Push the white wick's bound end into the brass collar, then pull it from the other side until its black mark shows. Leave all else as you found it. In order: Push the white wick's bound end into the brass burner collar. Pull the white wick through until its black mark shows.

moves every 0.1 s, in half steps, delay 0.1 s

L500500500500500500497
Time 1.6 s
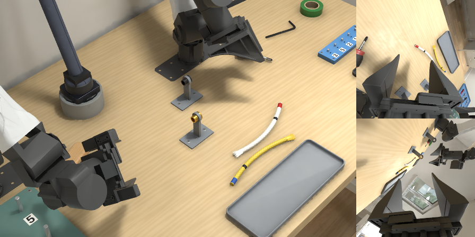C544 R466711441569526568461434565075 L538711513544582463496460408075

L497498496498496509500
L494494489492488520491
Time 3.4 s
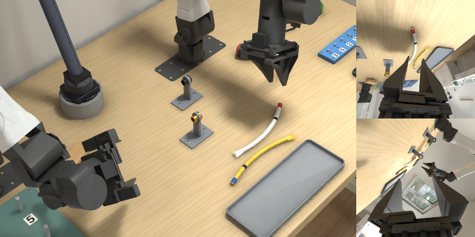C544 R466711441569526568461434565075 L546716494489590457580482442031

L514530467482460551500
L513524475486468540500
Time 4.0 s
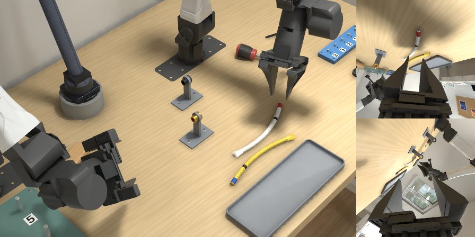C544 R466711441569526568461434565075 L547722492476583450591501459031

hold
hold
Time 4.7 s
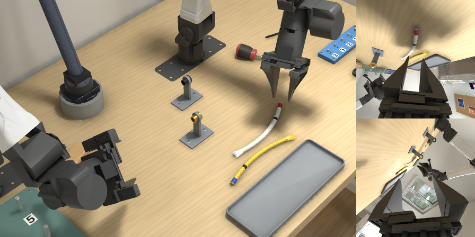C544 R466711442569526568461434565075 L548723490477582447592500460031

L489578488504498499500
L495564493504498499500
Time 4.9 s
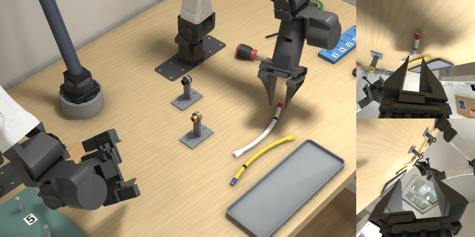C544 R466711441569526568461434565075 L546728489475582449591502459031

L497550496502498502500
L498536498
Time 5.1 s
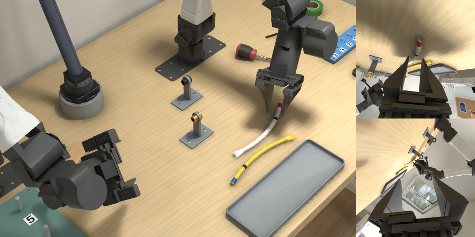C544 R466711441569526568461434565075 L545732489475583449591503459031

hold
hold
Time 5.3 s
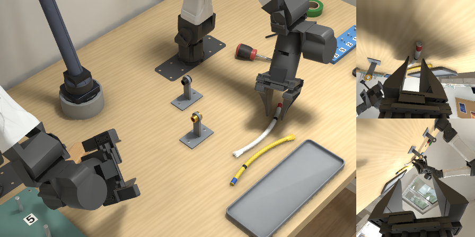C544 R466711441569526568461434565075 L545735488475583449591503460031

hold
L496512501502500502469
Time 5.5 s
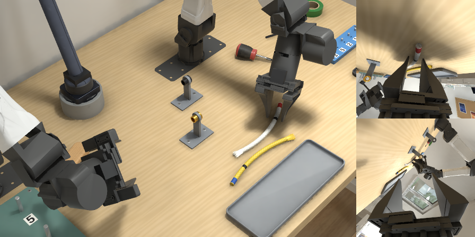C544 R466711441569526568461434565075 L545736488475583449591503460031

hold
hold
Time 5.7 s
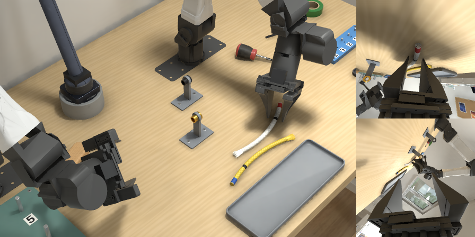C544 R466711441569526568461434565075 L545736488476582449592502460031

hold
L495506503
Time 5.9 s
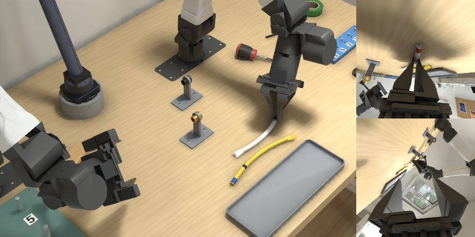C544 R466711441569526568461434565075 L545736488476582449591502460008

L487478507507504503500
L479442506509508502500
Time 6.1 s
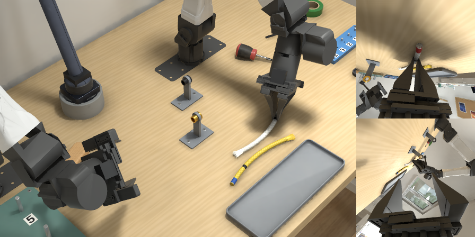C544 R466711441569526568461434565075 L545736488476582449591502460008

L465408497511510502500
L453378477510510498500
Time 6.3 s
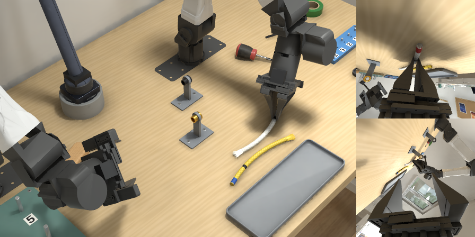C544 R466711441569526568461434565075 L544735489475583450591504459008

L436368454507512495500
L414378438505512493500
